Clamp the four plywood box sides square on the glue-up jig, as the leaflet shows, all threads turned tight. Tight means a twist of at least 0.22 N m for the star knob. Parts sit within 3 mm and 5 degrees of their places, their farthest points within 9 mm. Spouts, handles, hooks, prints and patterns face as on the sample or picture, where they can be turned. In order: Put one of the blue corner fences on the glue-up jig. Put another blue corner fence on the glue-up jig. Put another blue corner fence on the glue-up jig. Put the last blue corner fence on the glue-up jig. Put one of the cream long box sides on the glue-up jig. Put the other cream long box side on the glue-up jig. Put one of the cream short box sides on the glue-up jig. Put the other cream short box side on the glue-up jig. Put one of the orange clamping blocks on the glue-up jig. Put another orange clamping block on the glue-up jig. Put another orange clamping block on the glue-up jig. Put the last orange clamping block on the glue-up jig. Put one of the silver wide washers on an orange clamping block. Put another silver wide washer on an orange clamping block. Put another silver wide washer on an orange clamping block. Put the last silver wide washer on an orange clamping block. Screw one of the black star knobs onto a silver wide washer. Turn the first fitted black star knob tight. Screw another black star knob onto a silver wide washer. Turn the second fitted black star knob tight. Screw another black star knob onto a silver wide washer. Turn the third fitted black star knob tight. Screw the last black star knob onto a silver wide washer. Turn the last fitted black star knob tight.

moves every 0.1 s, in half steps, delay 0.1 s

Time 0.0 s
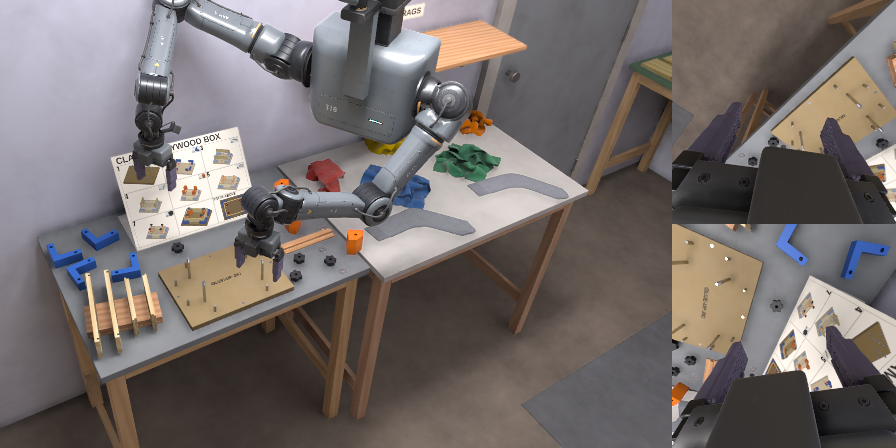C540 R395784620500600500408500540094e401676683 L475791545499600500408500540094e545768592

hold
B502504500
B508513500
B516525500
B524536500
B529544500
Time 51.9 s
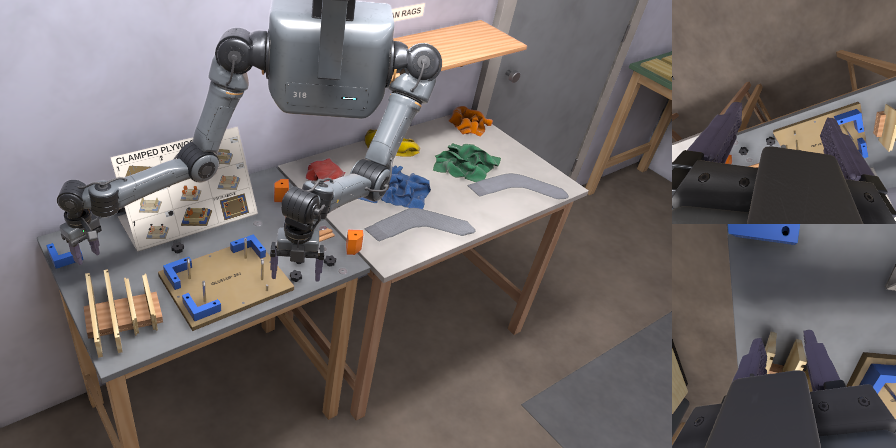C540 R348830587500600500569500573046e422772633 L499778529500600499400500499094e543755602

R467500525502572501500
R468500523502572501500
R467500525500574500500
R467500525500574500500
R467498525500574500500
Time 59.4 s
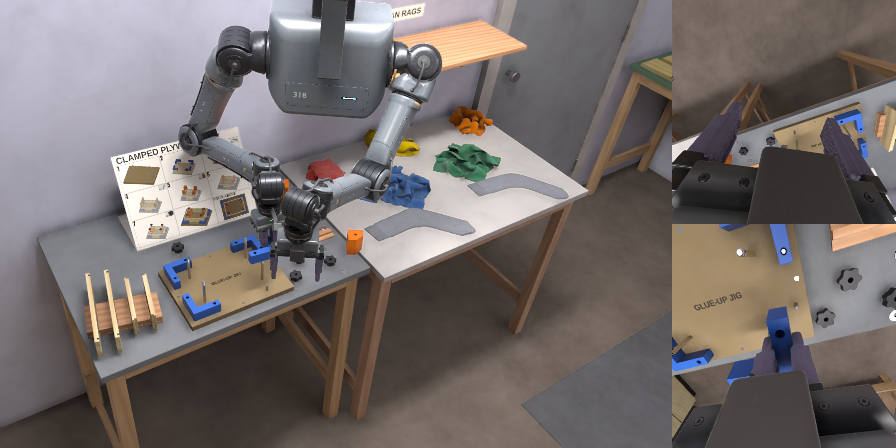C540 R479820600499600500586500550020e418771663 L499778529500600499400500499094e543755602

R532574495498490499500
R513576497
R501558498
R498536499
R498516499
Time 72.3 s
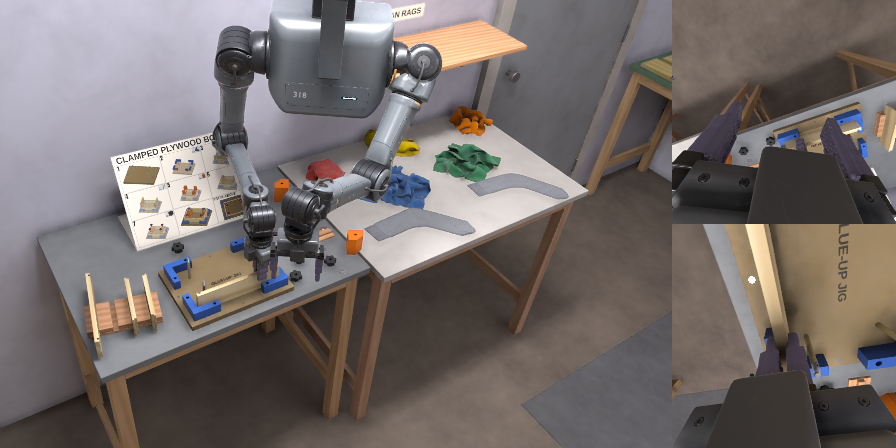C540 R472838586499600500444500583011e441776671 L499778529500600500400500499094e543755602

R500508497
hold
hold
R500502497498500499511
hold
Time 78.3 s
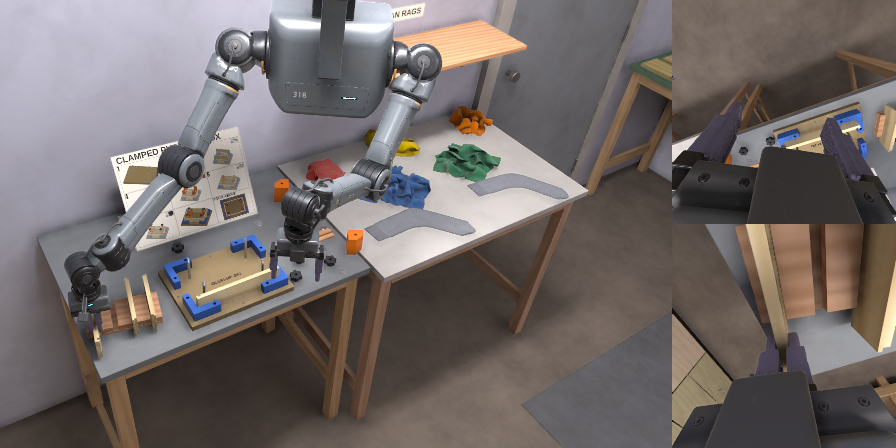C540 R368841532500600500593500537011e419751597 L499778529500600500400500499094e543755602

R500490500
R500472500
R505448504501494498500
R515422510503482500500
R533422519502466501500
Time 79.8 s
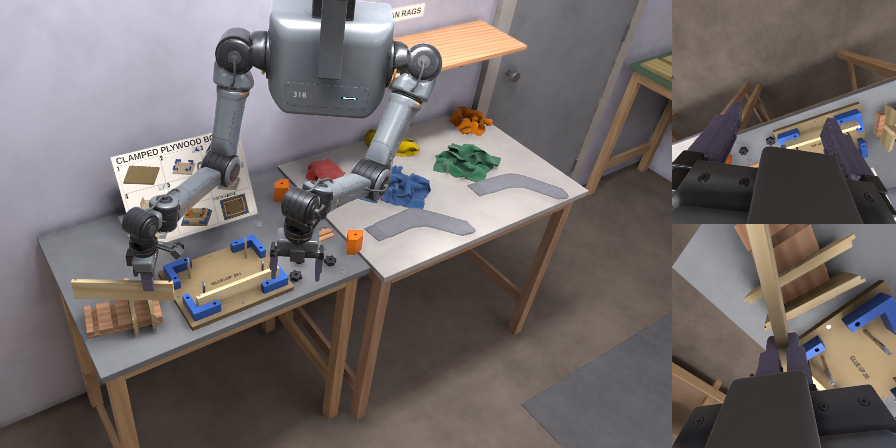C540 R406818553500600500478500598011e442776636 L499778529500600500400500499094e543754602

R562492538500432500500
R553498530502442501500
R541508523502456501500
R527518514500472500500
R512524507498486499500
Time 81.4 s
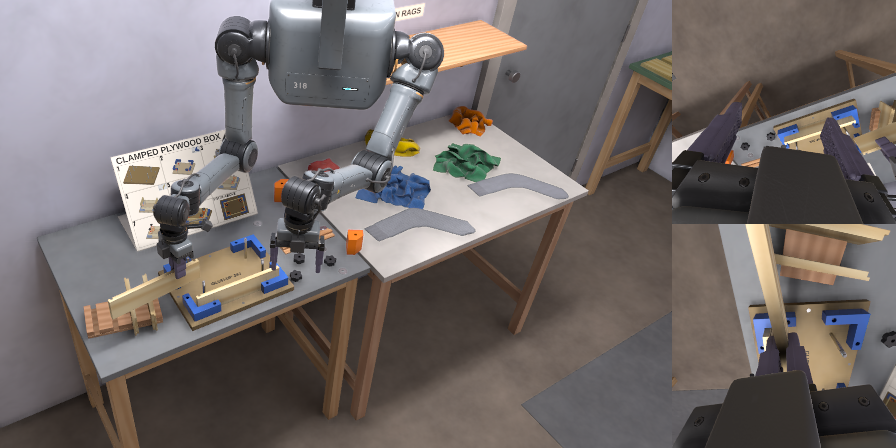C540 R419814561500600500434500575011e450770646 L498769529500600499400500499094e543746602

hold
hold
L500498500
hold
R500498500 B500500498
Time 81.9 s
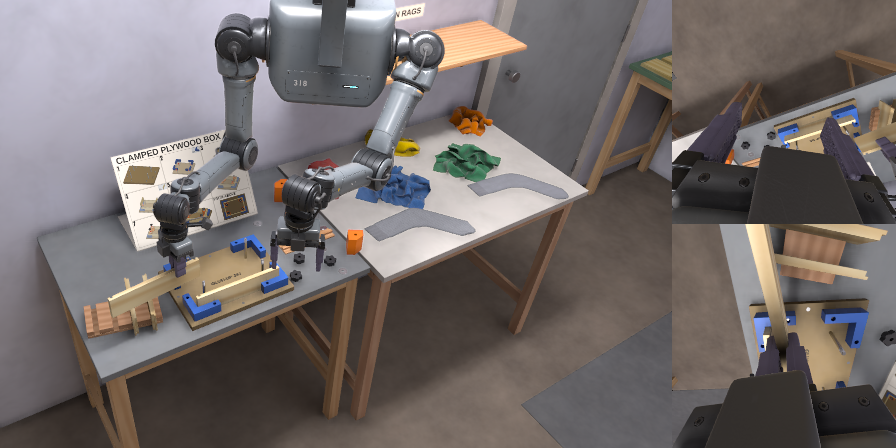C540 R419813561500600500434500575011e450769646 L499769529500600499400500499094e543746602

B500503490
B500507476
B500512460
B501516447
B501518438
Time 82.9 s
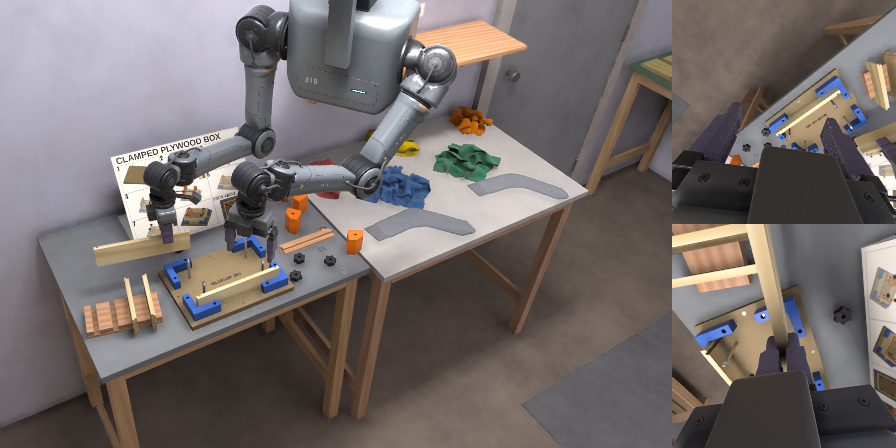C540 R405813596500600499462501593011e461769664 L469769539500600500405500532094e536746593

B500509468
B500505484
R500500500
hold
hold
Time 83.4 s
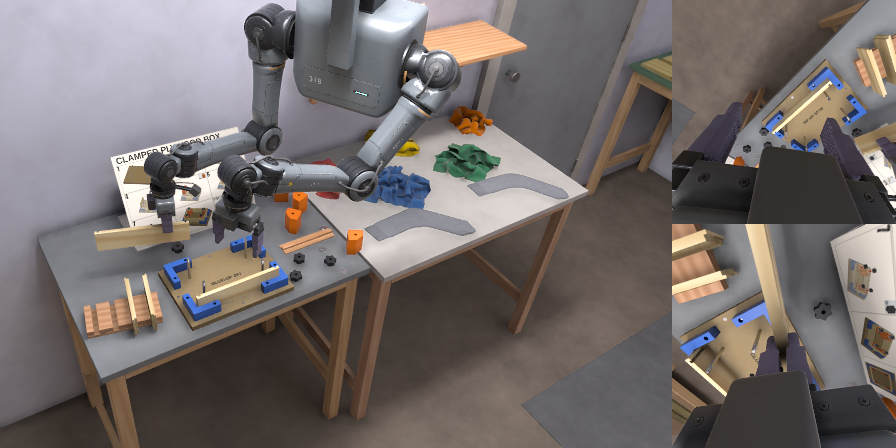C540 R403813604500600500470500595011e466769668 L462769542499600500408500540094e533746590

hold
hold
R500498500
R500488500500504500500
R503480500500514500500
R507484498500532500500
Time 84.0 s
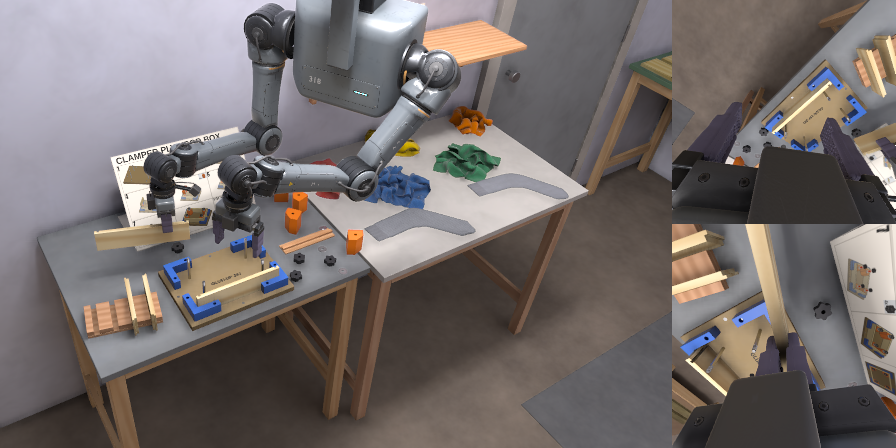C540 R403812604500600500471500596011e466769668 L462769542499600500408500540094e533746590

R510492498500552500500
R513498497500564500500
R514500499500570500500
R514500499501572498500
R515500497501574498500
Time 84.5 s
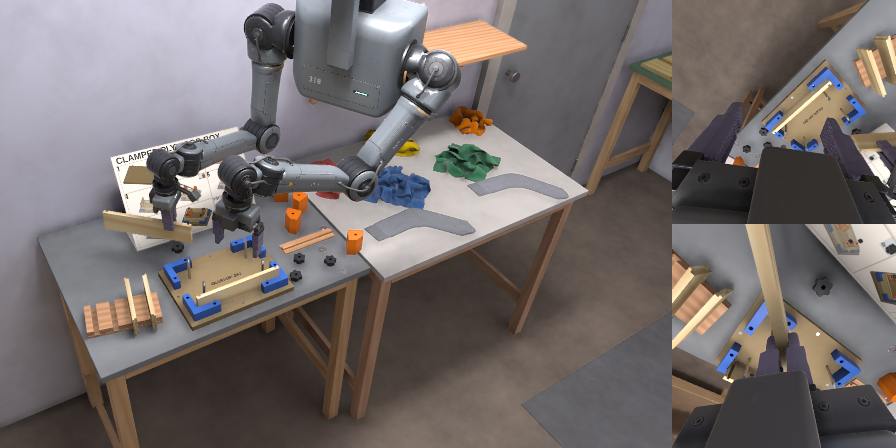C540 R407810604501600501528499596011e463769672 L462769542499600500408500540094e533746590

R515498497502572501500
R514498499502572501500
R514500499503572500500
R515500497503572500500
R515500497503574500500
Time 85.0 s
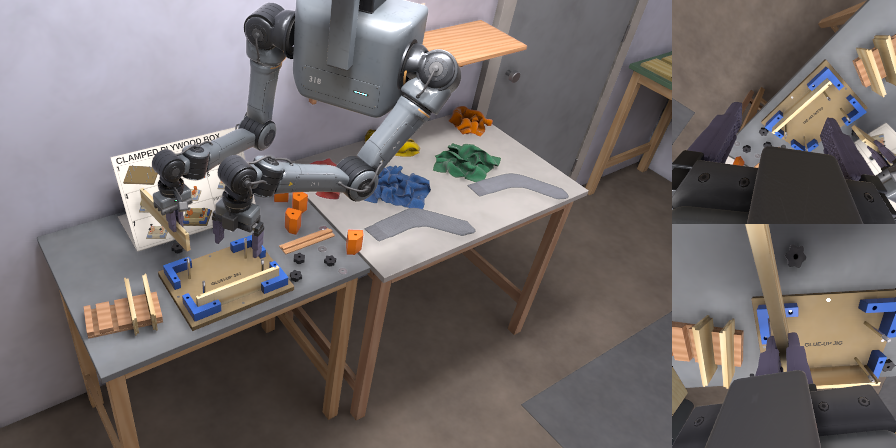C540 R411810603502600502583498555011e459769675 L462769542499600500408500540094e533746590

R514500499503574500500
R514498499503572500500
R514498499504572501500
R515500497504574501500
R515500497504574501500e486498504
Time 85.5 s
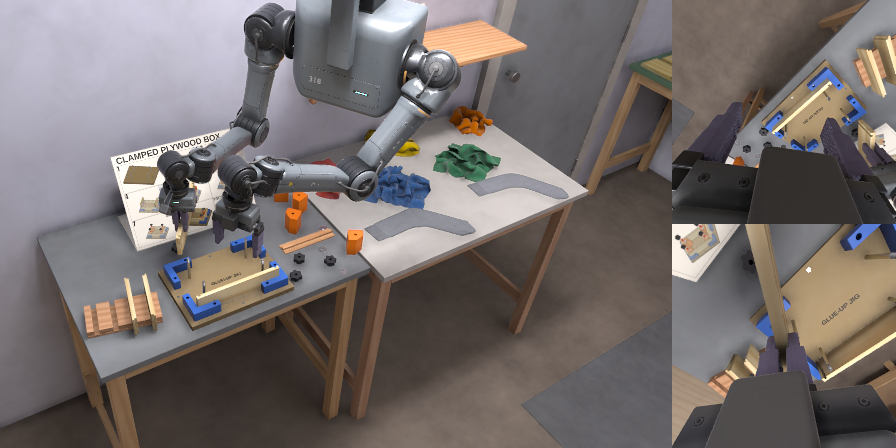C540 R415810602503600502600497495011e455769677 L462769542499600500408500540094e533746590

R515500497504572501500e489498504
R514504499504572501500e485496503
R513522497503568500500e493498499
R513544497503562500500
R511562499503544500500e521504484
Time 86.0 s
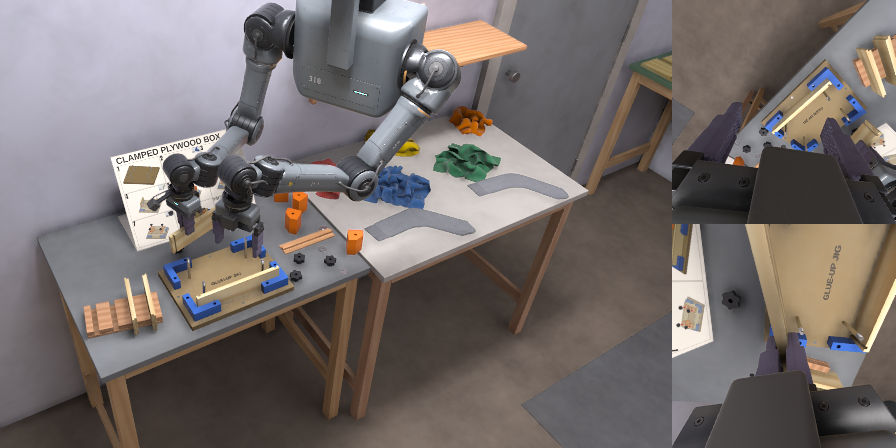C540 R419814602504600503569499428011e453768677 L462769542499600500408500540094e533746590

R506568499502524501500e529504474
R500554500502510501500e527504473
R500534500e521502481
R500516500e510502490
Re503502497
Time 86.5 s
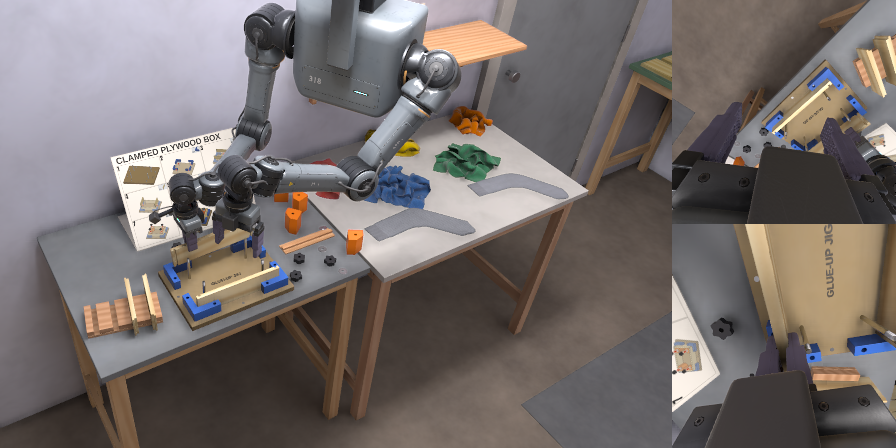C540 R420828602504600503556501417011e459769672 L462769542499600500408500540094e533746590

hold
hold
R500506500
R502512501498502499500
R502514501e511500486
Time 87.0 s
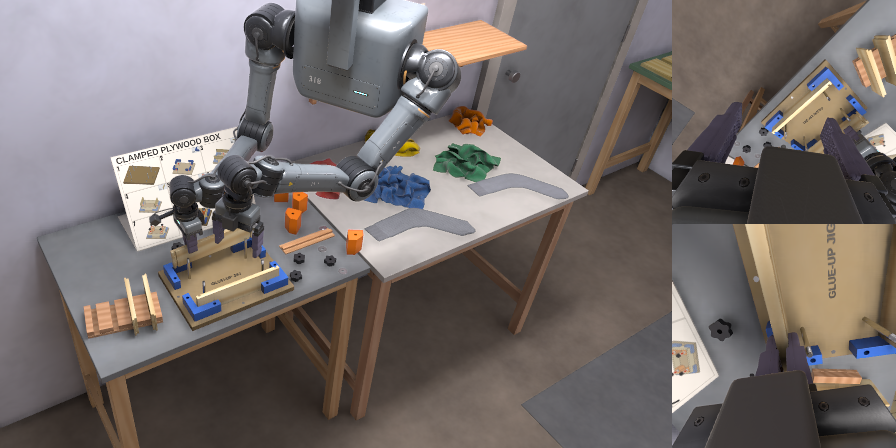C540 R420829602504600503556500417011e460769671 L462769542499600500408500540094e533746590

R500514500e505500484
R495510496e504500485
R495508496
R497508497499500502500
R497510500499500504500
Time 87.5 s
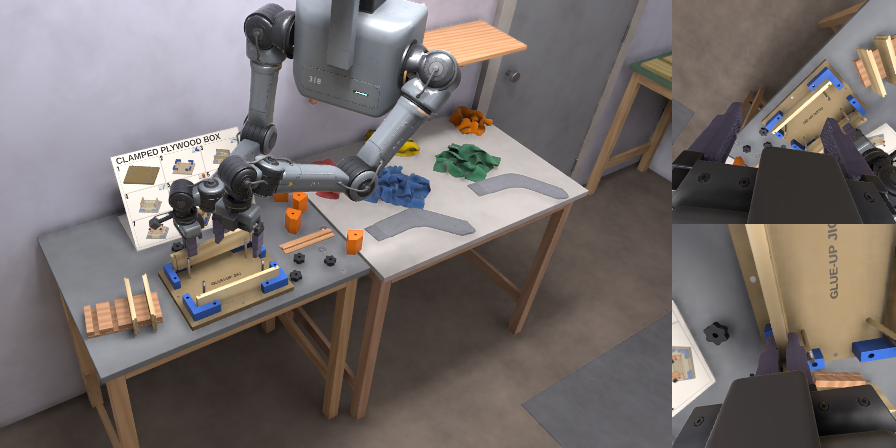C540 R420833601504600502555499417011e464769667 L462769542499600500408500540094e533746590

R497516503498500506500
R497522503496500505500
R497520503496500505500
R497516503
R497512503
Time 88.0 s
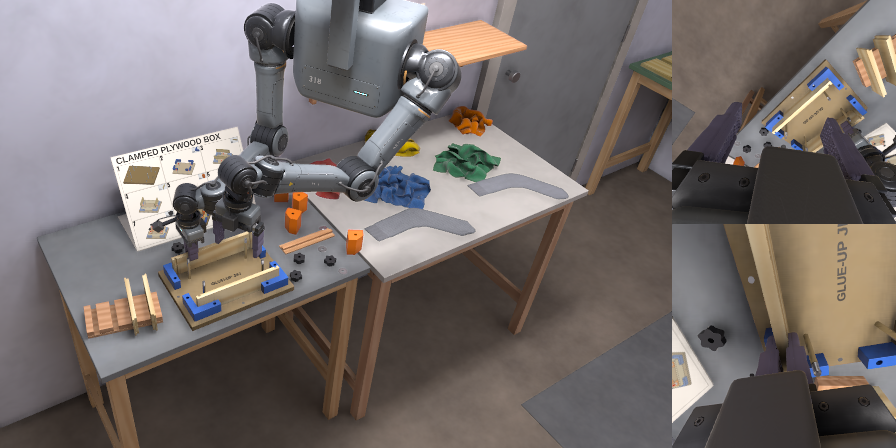C540 R420838602500600500556500417011e472769665 L462769542500600500408500540094e533746590

R499508502
hold
hold
R499500502500500500511
hold
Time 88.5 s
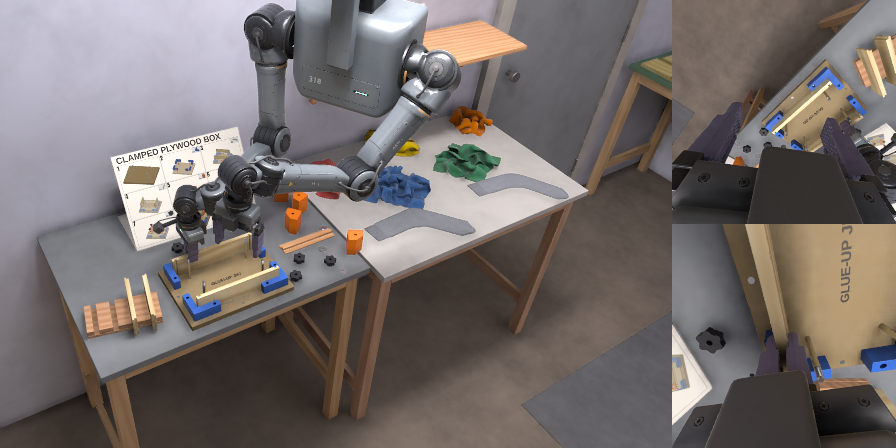C540 R420839602500600500556500417011e473769665 L462769542499600500408500540094e533746590

hold
hold
R500498500
R500486500
R498466499
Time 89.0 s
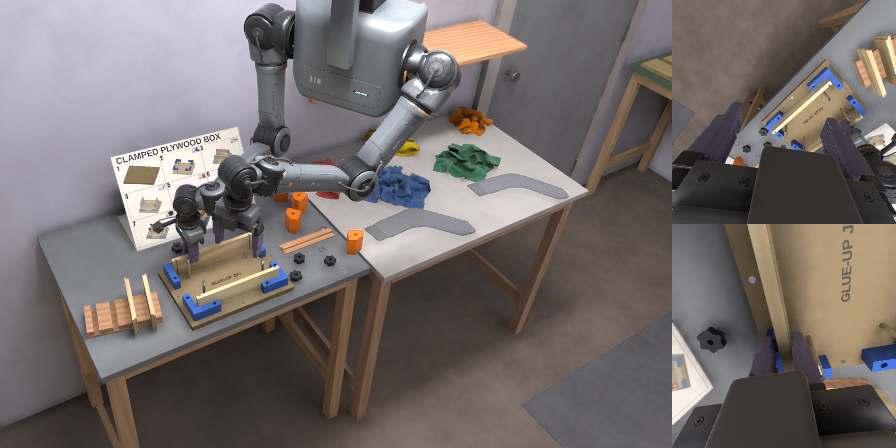C540 R419838603500600500556500417022e472769666 L462769542499600500408500540094e533746590

R497442495500496500500
R494428488500490500516
R489440476500476500500
R481460456501462498500
R475478436501448498500
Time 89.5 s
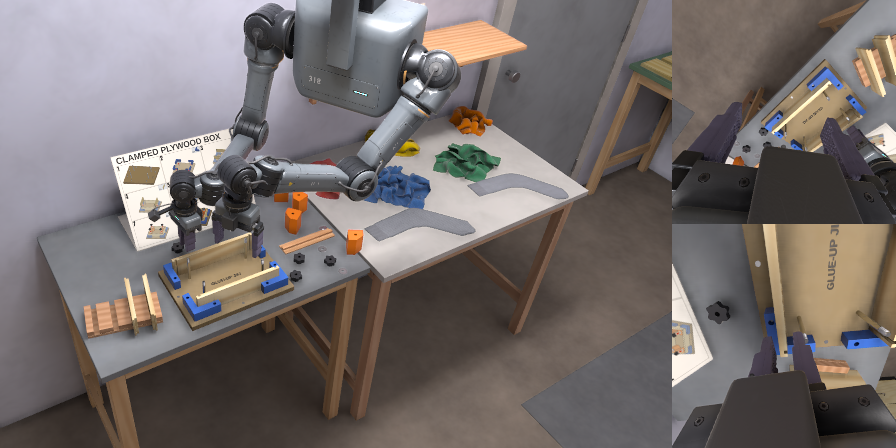C540 R417823597500600500569500428022e454768670 L462769543499600500408500540094e533746590

R468488422500438500500
R464492417500432500500
R464494417500430500500
R461494417499432502500
R463494419499432502500
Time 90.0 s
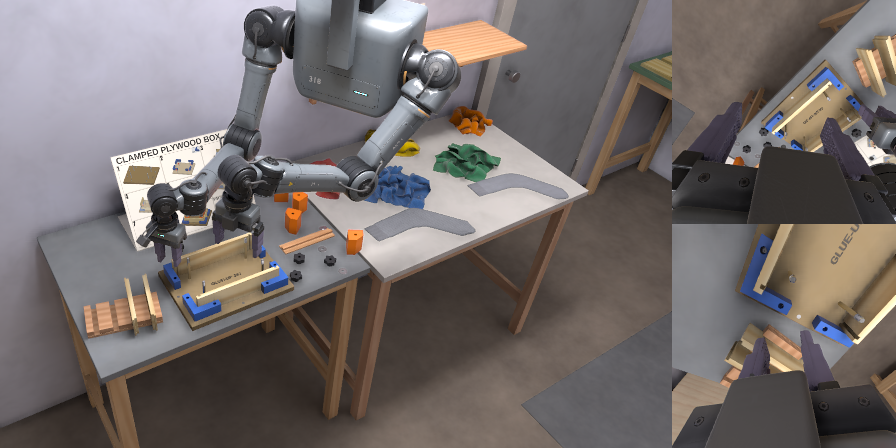C540 R408821577500600501597500477038e452765653 L462769542499600500408500540094e533746590

R468494422498436499500
R470496429498442499500
R474512443499452502500
R480530458499464502500
R490546477500480500500
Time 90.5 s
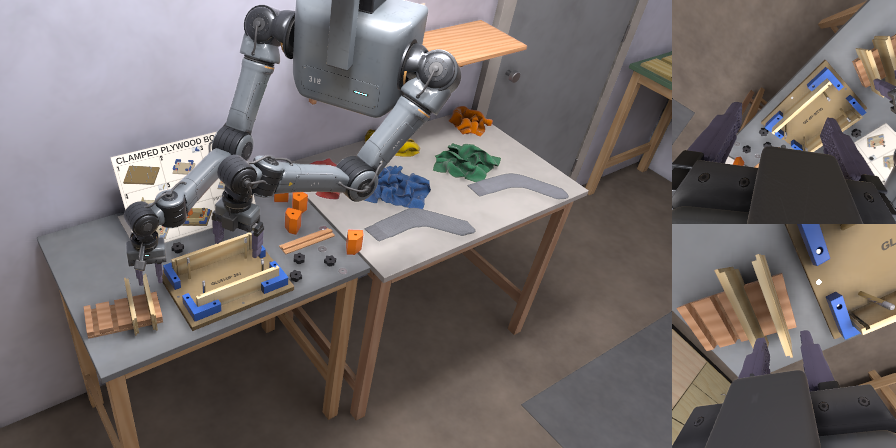C540 R400823557500600501594500533038e447755631 L462769542499600500408500540094e533746590

R496552489499492502500
R500544497
R500530500
R498514499500500500500
hold
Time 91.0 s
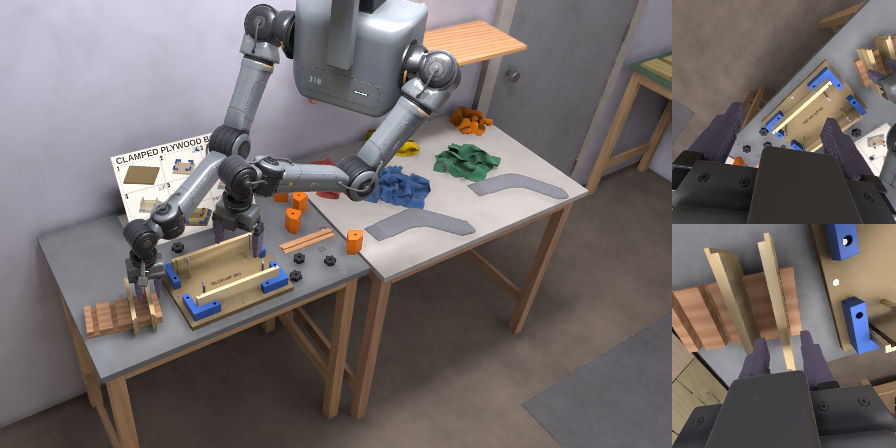C540 R399833556500600500593500537038e446752627 L462769542499600500408500540094e533746590

hold
R500500503
hold
R500502500500500500494
R500510500
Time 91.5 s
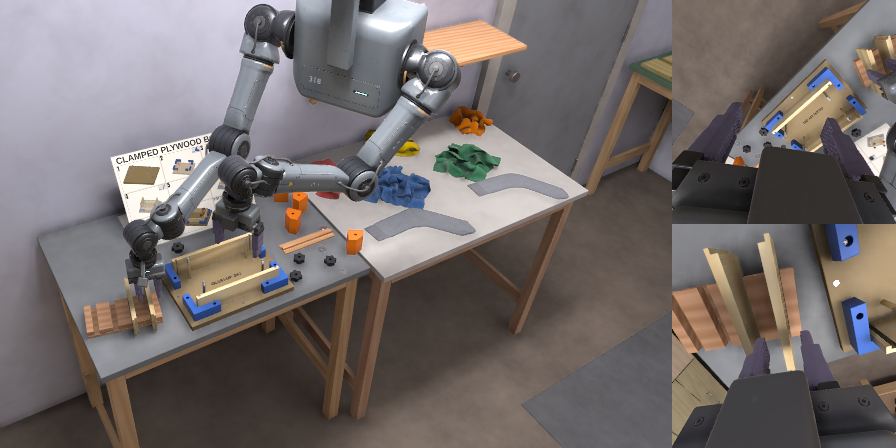C540 R399833556500600500593500537038e446752627 L462769542499600500408500540094e533746590

R500518500
R502526501
R500530500
R500526500
R500518500
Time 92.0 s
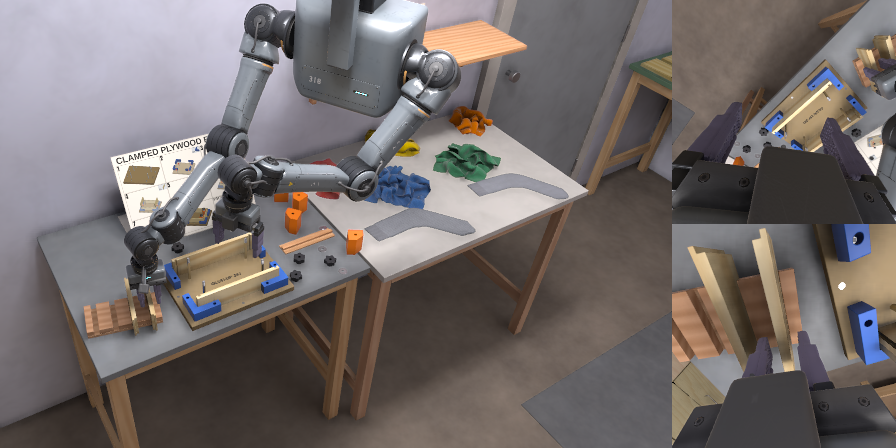C540 R399840556500600500593500537032e445750625 L462769542499600500408500540094e533746590

R500510500
R500504500
hold
hold
R500500500498500499468
hold
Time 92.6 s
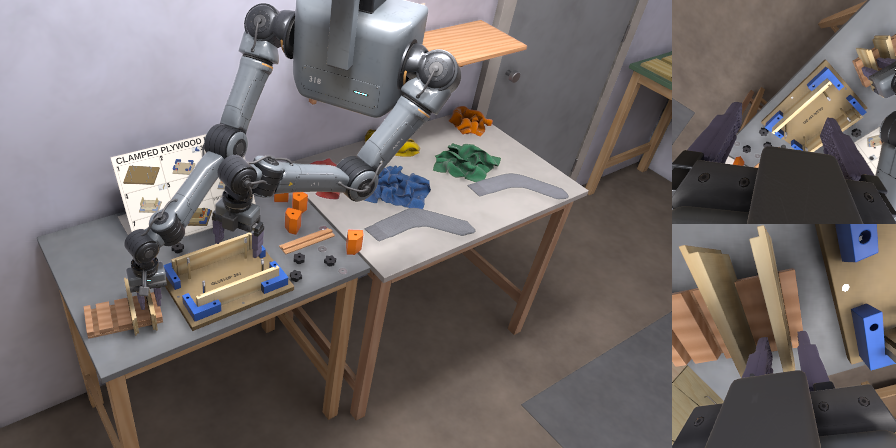C540 R399841556500600500593500537032e445749624 L462769542499600500408500540094e533746590

hold
hold
hold
hold
hold
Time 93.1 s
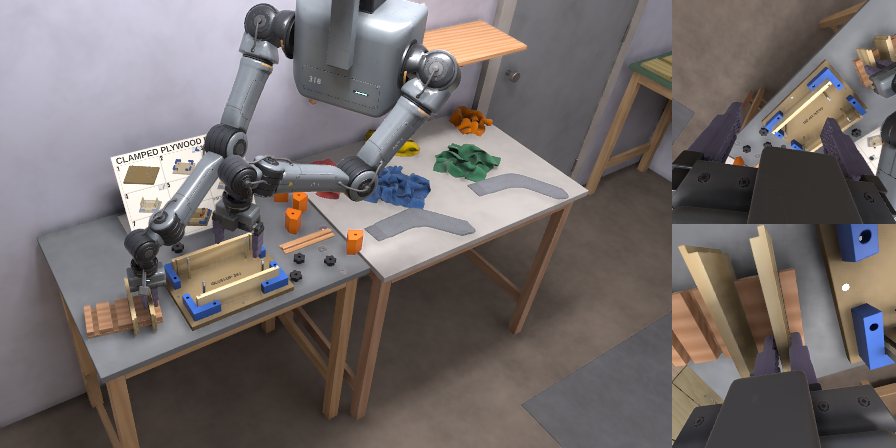C540 R399841556500600500593500537012e445749624 L462769542499600500408500540094e533746590

hold
R500496500
R500482500
R500462500
R503432503502500501500e512528533
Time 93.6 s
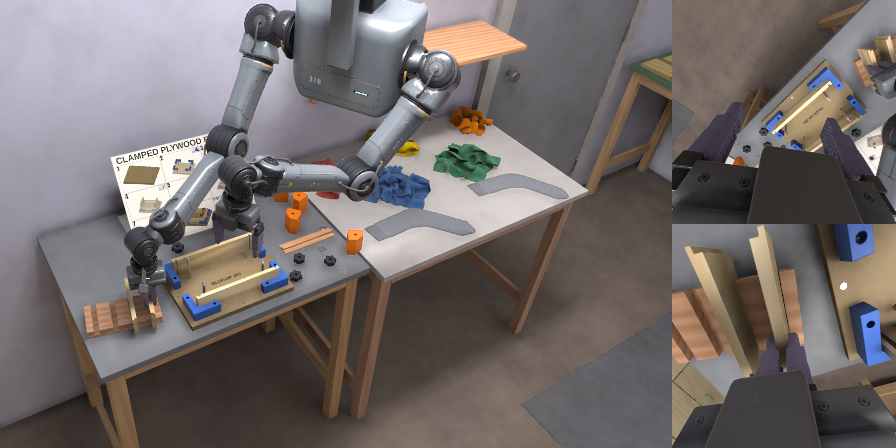C540 R399837556500600500593500537011e446751626 L462769542499600500408500540094e533746590

R511412509502498501500
R532418524500492500500
R554438536501486498500
R573466549501482498500
R580486554501480498500
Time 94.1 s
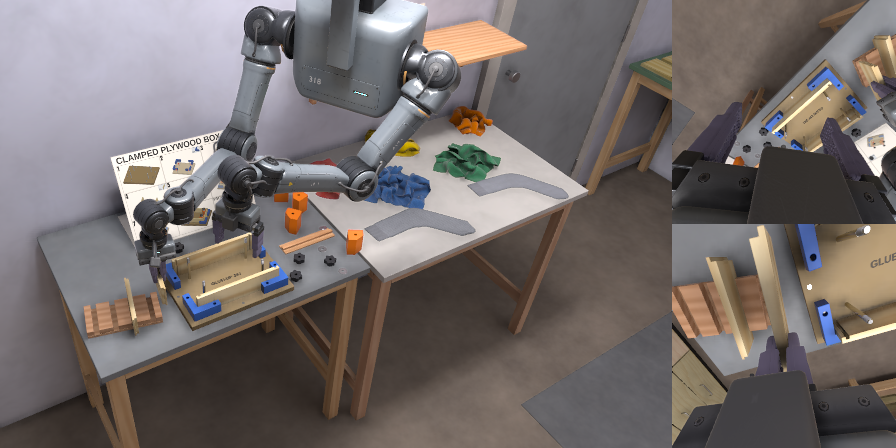C540 R410818563500600499589501545011e452762642 L462769542499600500408500540094e533746590

R574500552501482498500
R558506539500484500500
R534514522
R515518510501496498500
R503512503
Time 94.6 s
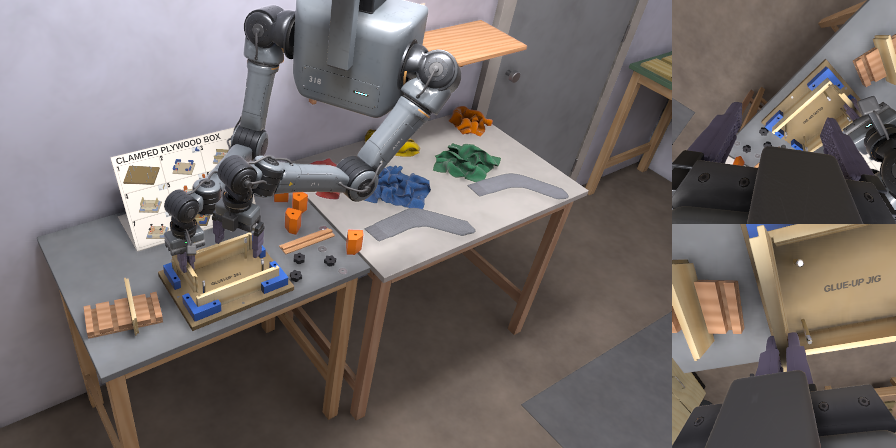C540 R423821572500600500583500556011e458767654 L462769542499600500408500540094e533746590

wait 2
R500500500
hold
R500504500
R500508500499498502500
R500510500
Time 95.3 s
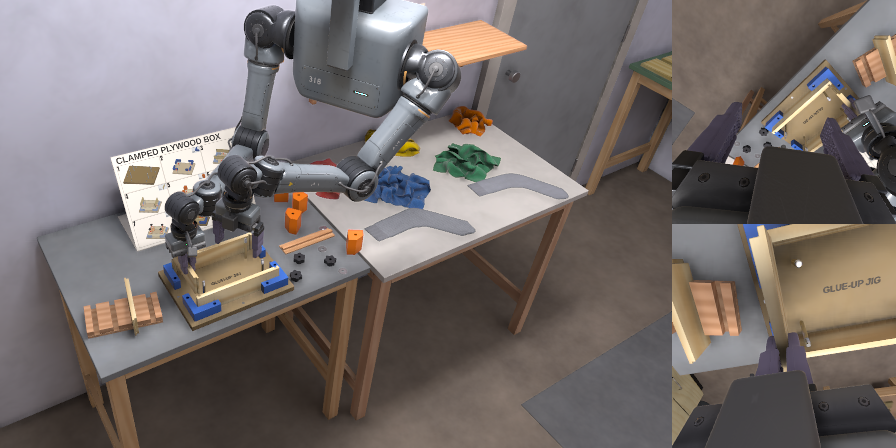C540 R423822572501600500583500556011e458767654 L462769542499600500408500540094e533746590

R500510500
R500510500
R500508500
R500506500
hold
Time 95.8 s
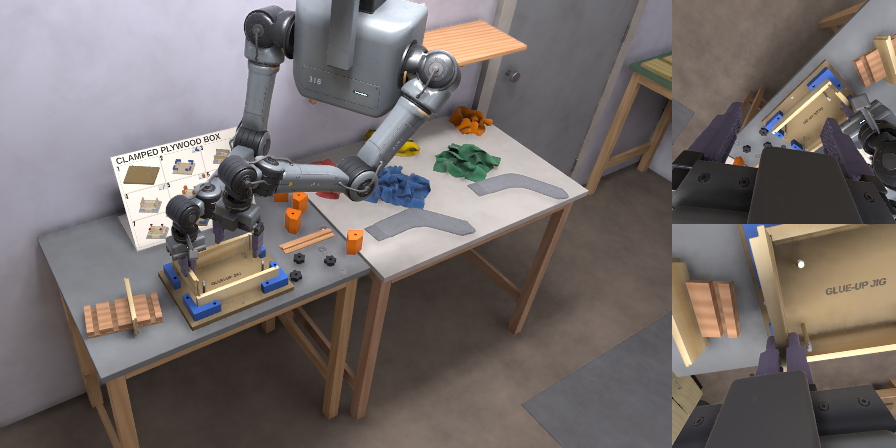C540 R423824572500600499583500556011e459767654 L462769542499600500408500540094e533746590

hold
hold
R500508500
R502518501500502500500
R502522501
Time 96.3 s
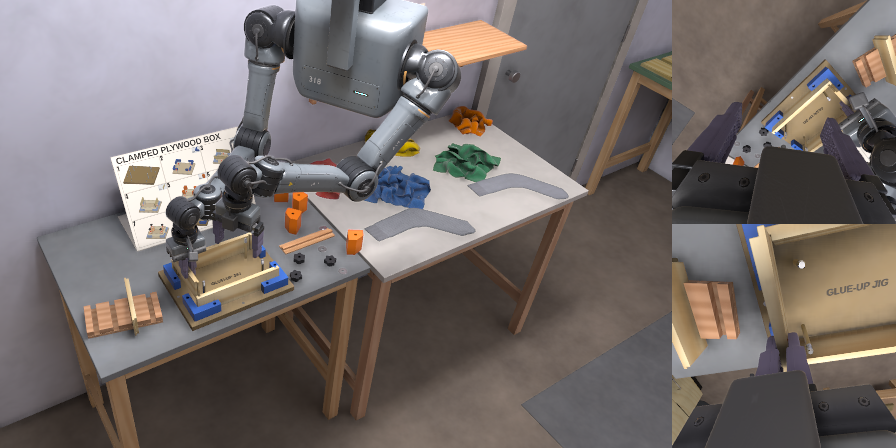C540 R423827572500600499583500556011e460767654 L462769542499600500408500540094e533746590

R500524500
R500526500
R500526500
R500526500
R498526499
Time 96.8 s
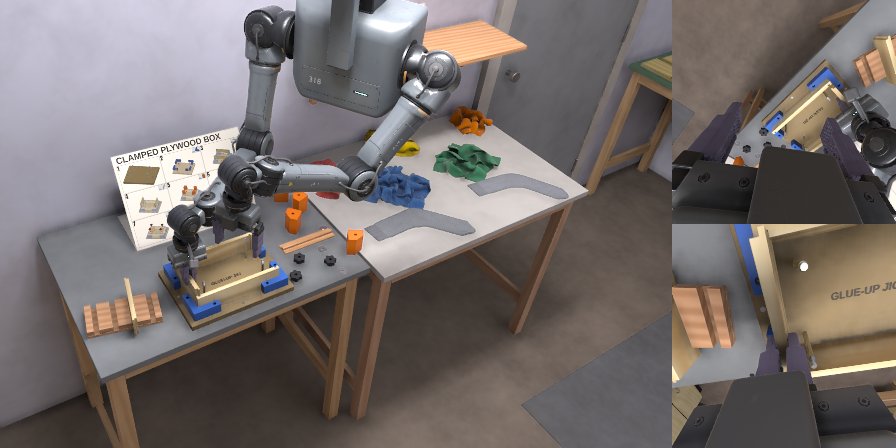C540 R423834573500600499583500556011e462767653 L462769542499600500408500540094e533746590

R498524499
R498520499
R498514499
R498510499
hold
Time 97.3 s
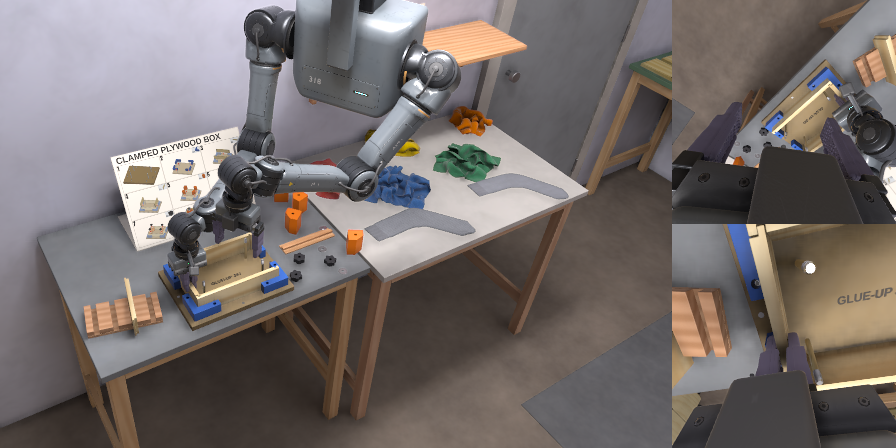C540 R423839572500600499583500556011e462766651 L462769542499600500408500540094e533746590

hold
hold
R499502502500500500511
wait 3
R500502500
hold
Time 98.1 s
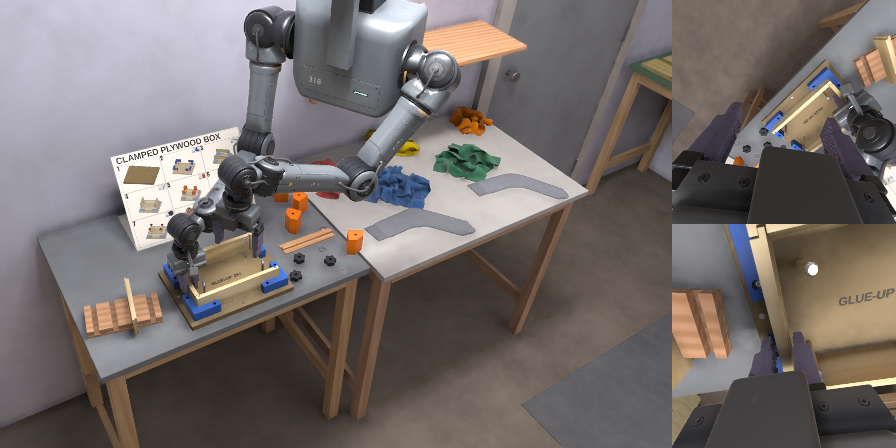C540 R423839572500600500583500556022e462766651 L462769542499600500408500540094e533746590

R501492498
R500478500
R492456504
R482434506
R467426512
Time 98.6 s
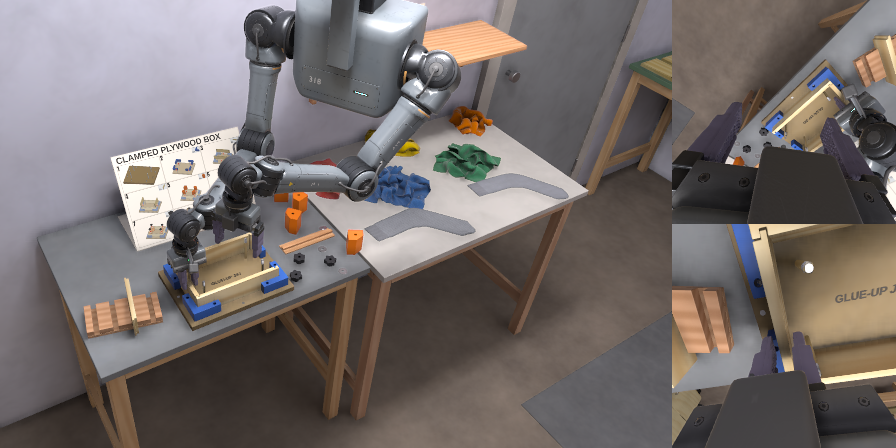C540 R423834573500600499583500556022e461767652 L462769542499600500408500540094e533746590

R448432520
R431448529
R420466533
R421480531
R431486529502500501500
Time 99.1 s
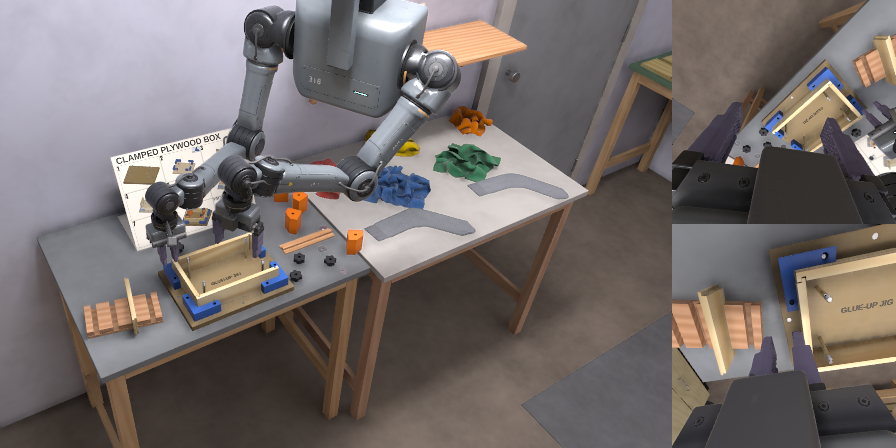C540 R407818579500600499583500556022e454766655 L462769542499600500408500540094e533746590

R447490521
R465494515
R481496508
hold
hold
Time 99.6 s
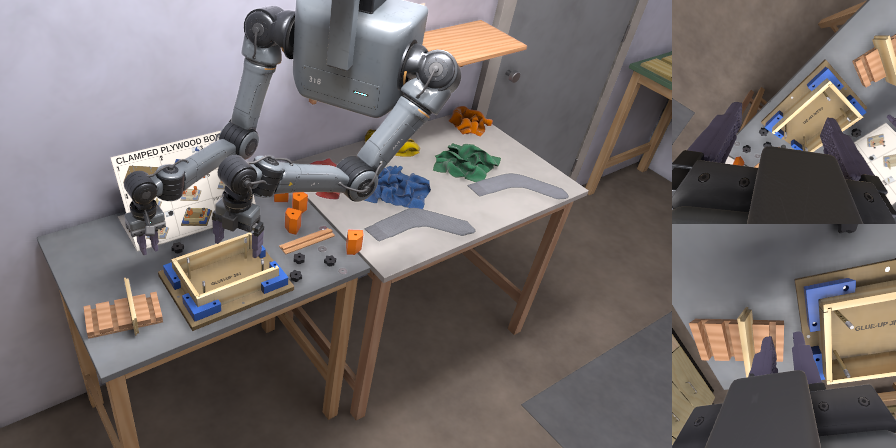C540 R394816584500600500583500556022e449765654 L462769542499600500408500540094e533746590

hold
hold
B501499500
B508495501
B519488501
B527483501
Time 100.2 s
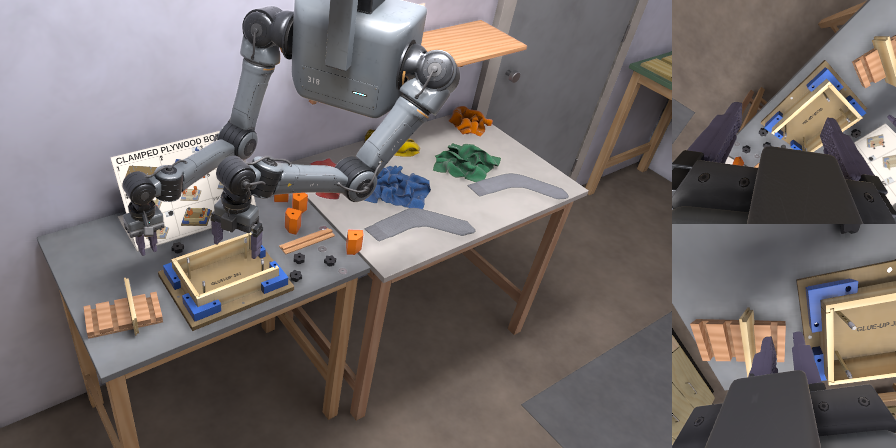C540 R391816582500600500583500556022e445765652 L459770540500600500408500540094e529746588

B525484501
B514491501
hold
hold
hold
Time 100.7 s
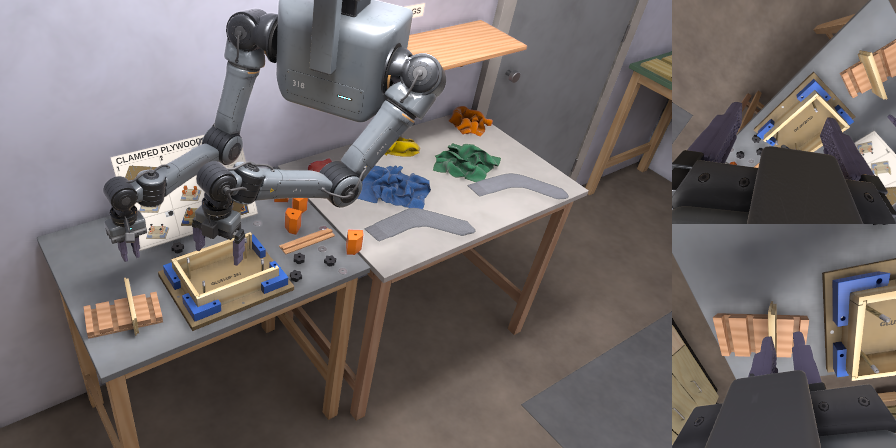C540 R384816576500600500583500556022e439765647 L453769535500600500408500539094e523746583

hold
hold
hold
R502506488500502500516
R503514474500506500500
